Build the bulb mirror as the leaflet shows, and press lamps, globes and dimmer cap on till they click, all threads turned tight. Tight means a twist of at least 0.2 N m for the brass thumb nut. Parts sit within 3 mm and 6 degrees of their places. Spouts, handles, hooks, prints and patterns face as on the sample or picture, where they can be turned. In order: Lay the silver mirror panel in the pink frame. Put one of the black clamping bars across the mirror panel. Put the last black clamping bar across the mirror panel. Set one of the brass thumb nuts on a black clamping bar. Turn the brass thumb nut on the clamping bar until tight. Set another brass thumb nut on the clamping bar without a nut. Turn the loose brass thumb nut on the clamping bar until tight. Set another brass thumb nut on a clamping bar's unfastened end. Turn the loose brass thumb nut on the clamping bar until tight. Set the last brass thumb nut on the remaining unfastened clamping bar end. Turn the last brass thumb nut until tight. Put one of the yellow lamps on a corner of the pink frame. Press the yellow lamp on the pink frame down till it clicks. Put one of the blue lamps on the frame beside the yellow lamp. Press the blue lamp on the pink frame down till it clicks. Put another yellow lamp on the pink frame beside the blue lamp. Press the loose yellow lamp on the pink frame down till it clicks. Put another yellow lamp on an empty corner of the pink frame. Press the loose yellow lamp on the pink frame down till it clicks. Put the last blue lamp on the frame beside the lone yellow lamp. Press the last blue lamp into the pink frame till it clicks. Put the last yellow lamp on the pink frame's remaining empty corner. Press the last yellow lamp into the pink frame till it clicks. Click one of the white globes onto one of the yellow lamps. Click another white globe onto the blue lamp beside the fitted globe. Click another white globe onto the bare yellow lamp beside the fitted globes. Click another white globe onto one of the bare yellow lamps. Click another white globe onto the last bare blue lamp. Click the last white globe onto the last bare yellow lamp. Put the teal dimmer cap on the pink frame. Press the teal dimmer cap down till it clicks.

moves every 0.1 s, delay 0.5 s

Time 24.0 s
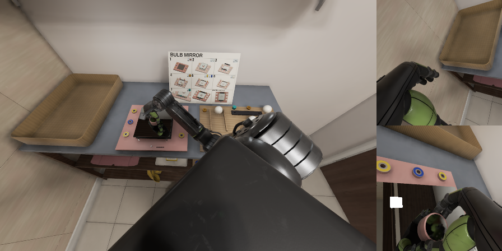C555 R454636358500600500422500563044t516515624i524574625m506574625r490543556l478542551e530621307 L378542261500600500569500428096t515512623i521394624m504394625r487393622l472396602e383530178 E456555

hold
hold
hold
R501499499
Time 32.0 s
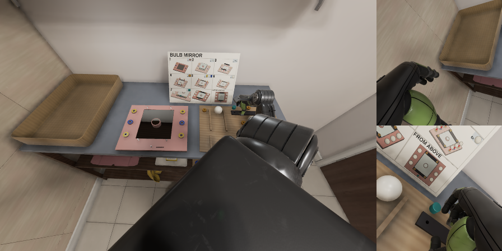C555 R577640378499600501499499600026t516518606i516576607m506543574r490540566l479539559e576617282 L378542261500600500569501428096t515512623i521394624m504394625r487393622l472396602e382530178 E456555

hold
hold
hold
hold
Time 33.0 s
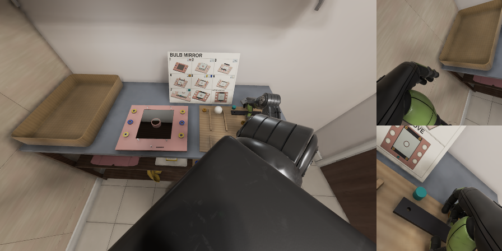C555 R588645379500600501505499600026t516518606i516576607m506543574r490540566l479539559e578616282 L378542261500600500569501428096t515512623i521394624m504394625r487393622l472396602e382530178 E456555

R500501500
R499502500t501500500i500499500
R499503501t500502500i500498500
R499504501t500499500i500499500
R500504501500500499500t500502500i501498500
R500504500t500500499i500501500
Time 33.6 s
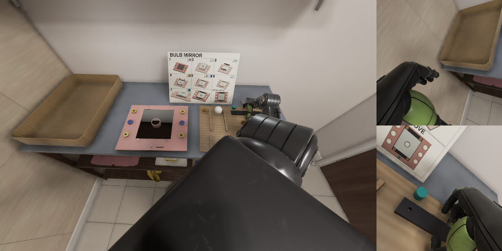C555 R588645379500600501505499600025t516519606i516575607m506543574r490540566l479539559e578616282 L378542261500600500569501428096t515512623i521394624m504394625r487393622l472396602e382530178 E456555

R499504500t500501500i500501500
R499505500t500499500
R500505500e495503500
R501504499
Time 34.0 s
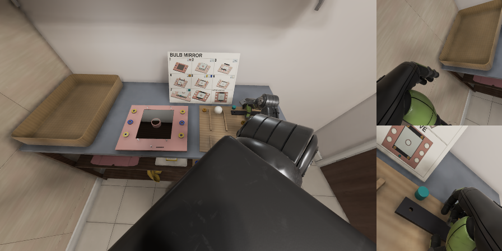C555 R588647380500600501505499600023t516520606i517573607m506543574r490540566l479539559e577616282 L378542261500600500569501428096t515512623i521394624m504394625r487393622l472396602e382530178 E456555

R500504499
R500504499
R500504500
R500504500
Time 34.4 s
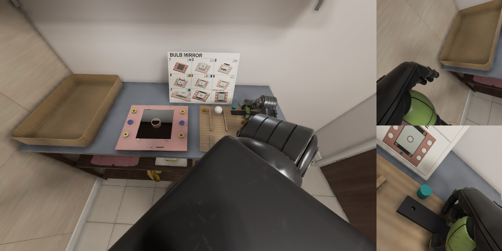C555 R587649380500600501505499600023t516520606i517574607m506543574r490540566l479539559e577616282 L378542261500600500569501428096t515512623i521394624m504394625r487393622l472396602e382530178 E456555

R500499499
Rt500503500i500497500m500500499r500500499l500500499
Rt500507499i501493499m500500497r500500497l501500497
Rt500509498i501491498
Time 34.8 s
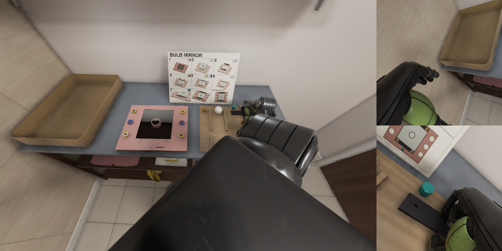C555 R588651380500600501505499600024t517520606i517573607m506543574r490540566l479539559e576617282 L378542261500600500569501428096t515512623i521394624m504394625r487393622l472396602e382530178 E456555

Rt501507498m500500497r500500497l501501497
Rt501507498i501494498m500500497r500500497l501501497
Rt501504499i501496499m500500497r500500497
Rt500506499i501494499m500500497r500500497l500500498
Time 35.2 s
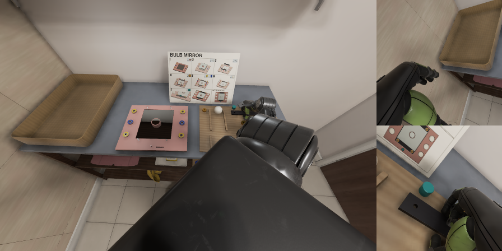C555 R588651380500600501505499600022t516521606i517572607m506543574r490540566l478539559e575617282 L378542261500600500569501428096t515512623i521394624m504394625r487393622l472396602e382530178 E456555

Ri501493498m500500497r500500497l500500498
R500499500t500508498i501491497m500500497l500500498
Rm500500497r500501497l500501498
Rt501509497m500500497
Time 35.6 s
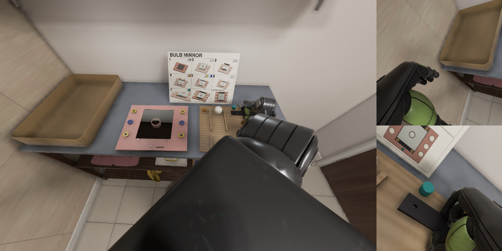C555 R588651380500600501505499600016t517525606i517568607m506544570r490540562l479540555e575617282 L378542261500600500569501428096t515512623i521394624m504394625r487393622l472396602e382530178 E456555

hold
R500498500m500501498r499501499l500501499
R500495500
R497489500
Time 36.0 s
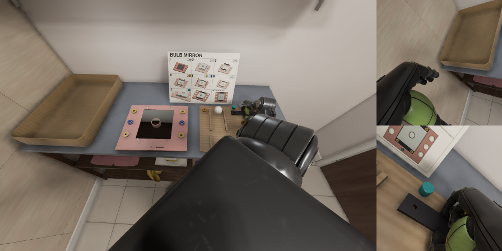C555 R588651380500600501505499600016t517525606i517568607m506544566r490540559l479540552e576617282 L378542261500600500569501428096t515512623i521394624m504394625r487393622l472396602e382530178 E456555

R490483500r500502499
R480479501
R469477503500499499500
R460479504
R454484504500500499500
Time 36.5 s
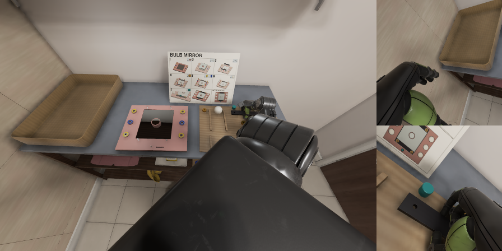C555 R588651380500600501505499600016t517525606i517568607m506544563r490542556l478542551e576617282 L378542261500600500569501428096t515512623i521394624m504394625r487393622l472396602e382530178 E456555

R449488504
R447492504500500499500
R447493504500499499500
R447493503
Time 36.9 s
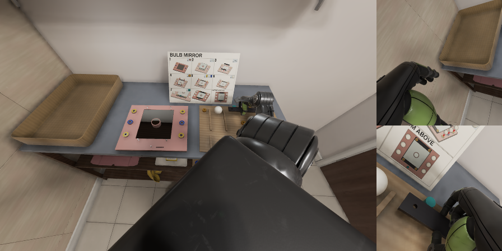C555 R579643381501600501504499600016t517525606i517568607m506545563r490543556l478542551e574618284 L378542261499600500569501428096t515512623i521394624m504394625r487393622l472396602e382530178 E456555

R447494503
R446494504500500499500
R446494504
R447495503500499499500
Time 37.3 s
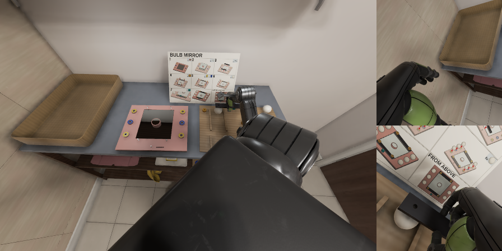C555 R558638383503600501505498600016t517525606i517568607m506545563r490543556l478542551e567620289 L378542261499600500569501428096t515512623i521394624m504394625r487393622l472396602e382530178 E456555

R447497503
R448499503500499499500
R447502503
R447503504
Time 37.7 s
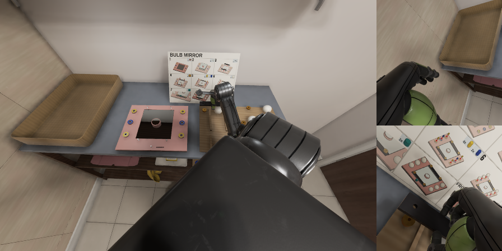C555 R534635385504600501504498600016t517525606i517568607m506545563r490543556l478542551e556622297 L378542261500600500569500428096t515512623i521394624m504394625r487393622l472396602e382530178 E456555

R446503504500500499500
R447503503e473490516
R447503503501499499500e476488518
R448503504e476485519
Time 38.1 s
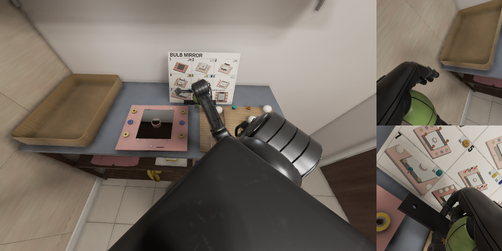C555 R511635386506600501503499600016t517525606i517568607m506545563r490543556l478542551e542622303 L378542261500600500569500428096t515512623i521394624m504394625r487393622l472396602e383530178 E456555

R448503503e475482520
R449503503500500500500e476478523
R454505503e476478520
R463505503500499500500e478480515
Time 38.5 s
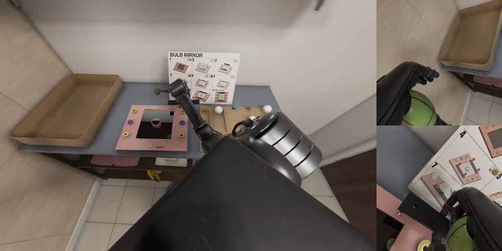C555 R487637388507600501503499600016t517525606i517568607m506545563r490543556l478542551e527619309 L378542261500600500569500428096t515512623i521394624m504394625r487393622l472396602e383530178 E456555

R474505501500499500500e483484510
R486503501e490491506
R495502500
hold
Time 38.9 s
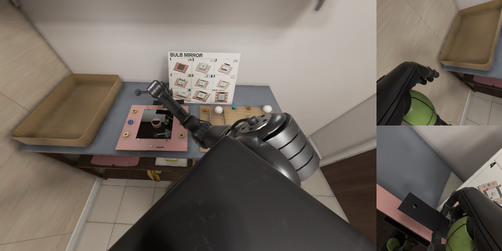C555 R464639390509600501503499600016t517525606i517568607m506545563r490543556l478542551e517611318 L378542261500600500569501428096t515512623i521394624m504394625r487393622l472396602e383530178 E456555

hold
hold
hold
hold
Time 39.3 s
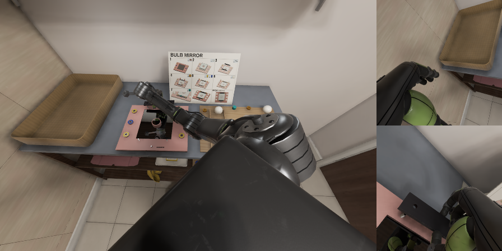C555 R452642391510600501502498600016t517525606i517568607m506545563r490543556l478542551e510605323 L378542261500600500569500428096t515512623i521394624m504394625r487393622l472396602e383530178 E456555

R502499500
R503498500
hold
Rt500509497
R501499500
hold
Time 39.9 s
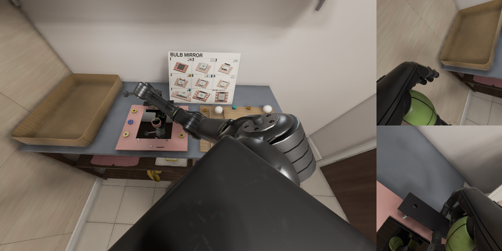C555 R451642391509600501502498600016t517525606i517568607m506545563r490543556l478542551e509605323 L378542261500600500569500428096t515512623i521394624m504394625r487393622l472396602e383530178 E456555

R501500499500501501500
R501502496500501503500
R501503494500500504500
R501504493500500505500
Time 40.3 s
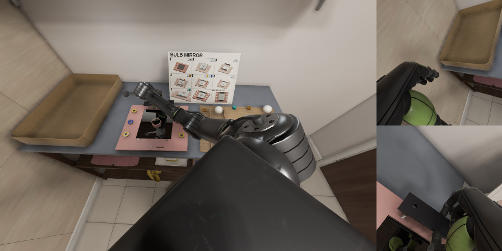C555 R451642391509600501502498600016t517525606i517568607m506545563r490543556l478542551e510605323 L378542261500600500569500428096t515512623i521394624m504394625r487393622l472396602e383530178 E456555

R501503495500500504500
hold
R501499499
hold
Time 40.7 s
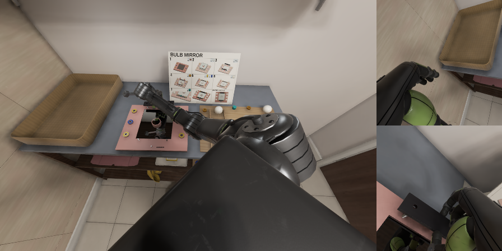C555 R451642391507600501503499600016t517525606i517568607m506545563r490543556l478542551e510606322 L378542261500600500569500428096t515512623i521394624m504394625r487393622l472396602e383530178 E456555

hold
R501499500
hold
R501500500
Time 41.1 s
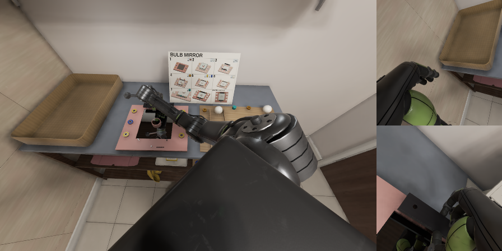C555 R451644389502600501503499600016t517525606i517568607m506545563r490543556l478542551e512608320 L378542261500600500569500428096t515512623i521394624m504394625r487393622l472396602e383530178 E456555

R501501500500500501500
R501503500
R501504500e502499502
R501504499e503498504
R502504500e503497504
R501504500e502498503
R501504500e501499501
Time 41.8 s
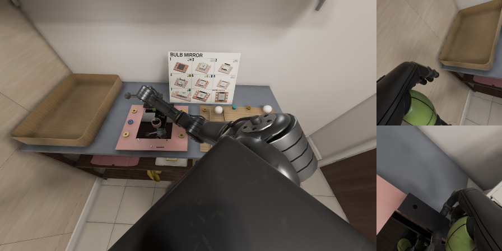C555 R451645389502600501503499600016t517525606i517568607m506545563r490543556l478542551e512608320 L378542261500600500569500428096t515512623i521394624m504394625r487393622l472396602e383530178 E456555

R501504500
R501504499
R501504499
R501504500
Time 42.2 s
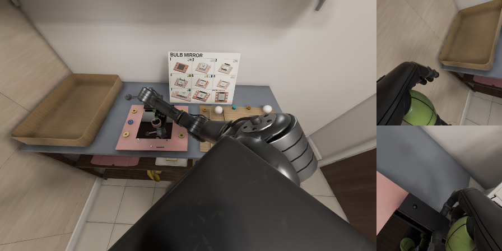C555 R451647389502600501503499600016t517525606i517568607m506545563r490543556l478542551e514608321 L378542261500600500569501428096t515512623i521394624m504394625r487393622l472396602e383530178 E456555

R502504500
R501499500
hold
R501499500
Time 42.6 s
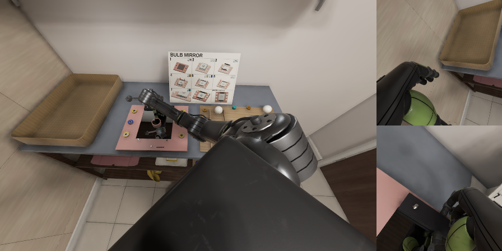C555 R451649389502600501503499600016t517525606i517568607m506545563r490543556l478542551e514608321 L378542261500600500569500428096t515512623i521394624m504394625r487393622l472396602e383530178 E456555

hold
hold
hold
Rt500504499i501495499
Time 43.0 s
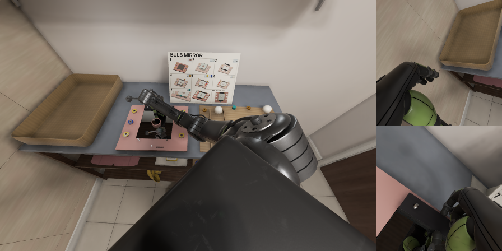C555 R451649389502600501503499600016t517525606i517568607m506545563r490543556l478542551e514608322 L378542261500600500569501428096t515512623i521394624m504394625r487393622l472396602e383530178 E456555

Rt501500500i500499500
Rt500498500i500502500
Rt499495500i499504500
Rt499493500i499506500m500499503r500499502l500499501
Ri499506500m500499506r500496503l500498505
Rt500498500i499506500m500500507r500499505l500499504
Rm500500506r500499503l501498504
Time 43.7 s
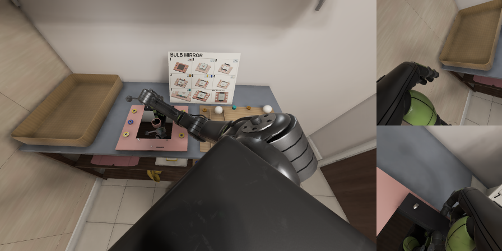C555 R451649389502600501503499600017t517525606i517569607m506545563r490543556l478542551e514608321 L378542261500600500569500428096t515512623i521394624m504394625r487393622l472396602e383530178 E456555

R502495500m500500506r500501505l501499504
R501488500i500499500r500499505l501499504
R501479500i500498500
R501469500r500500502
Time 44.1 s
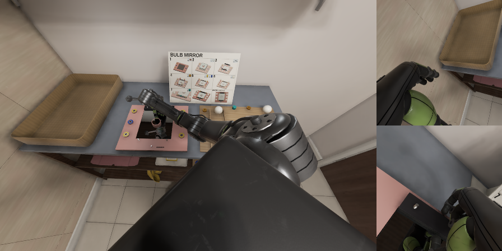C555 R451649389502600501503499600026t516518606i516575607m506543567r490541558l478540553e514608321 L378542261500600500569500428096t515512623i521394624m504394625r487393622l472396602e383530178 E456555

R501469500500501500500r500500501l500500501
R501475499i500499500r500500501
R501484499
R501493500
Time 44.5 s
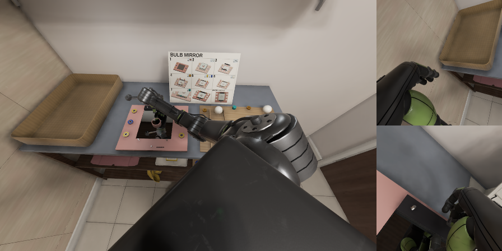C555 R451646389502600501503499600027t516519606i516577607m506543574r490540564l479539558e514608322 L378542261500600500569500428096t515512623i521394624m504394625r487393622l472396602e383530178 E456555

hold
hold
hold
Rt500499501i500501502m500500501
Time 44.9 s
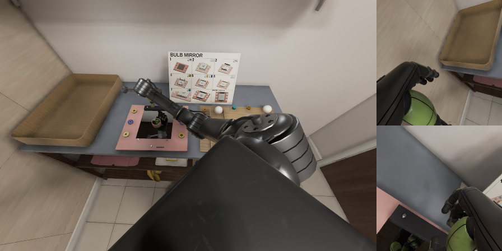C555 R451635389501600501504498600026t516519606i516575607m506544574r490540566l479539560e513605324 L378542261500600500569500428096t515512623i521394624m504394625r487393622l472396602e383530178 E456555

Rt501495509i500507511m500501512
Rt502486516i502519517m499511533
Rt502476516i505526514m499539547
Rt499475508m500559537
Rt497483501i506508501m501547519
Ri504503499m501529502
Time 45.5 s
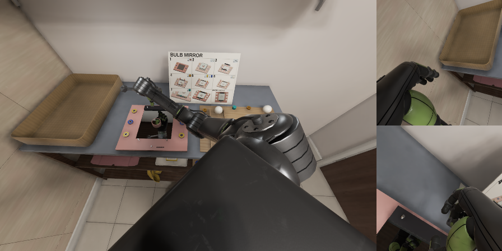C555 R451634389502600501504499600026t516518607i516576609m506543575r490540566l479539560e513605324 L378542261500600500569500428096t515512623i521394624m504394625r487393622l472396602e383530178 E456555

hold
hold
R507495498t500513501i500491500m500488500
R514491496t500516501i500491500
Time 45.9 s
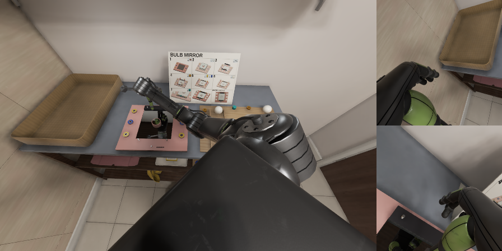C555 R451634389502600501504499600089t517492624i521603625m505589625r490540566l479539560e513605324 L378542261500600500569500428096t515512623i521394624m504394625r487393622l472396602e383530178 E456555

R526488493t500514500i500491499m500488500
R538487490500500501500t500512500i500492499m500488500
R547490488t500514500i500489500m500488500
R552493488t500514500i500488500m500488500e545510496
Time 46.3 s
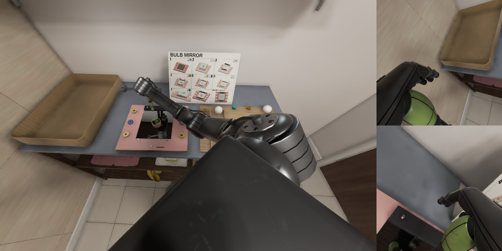C555 R451634389502600501504499600096t515489623i524601626m506606625r490540566l479539560e513605324 L378542261500600500569500428096t515512623i521394624m504394625r487393622l472396602e383530178 E456555

R553495488t500511500i500488500m500488500e547508495
R554496488500501500500t500499500i500499500m500499500e547506491
R554496488t500504499i500498499m500497499r500500499l500500499
R555495488t500499500i500499500m500499500r499500500l501500500
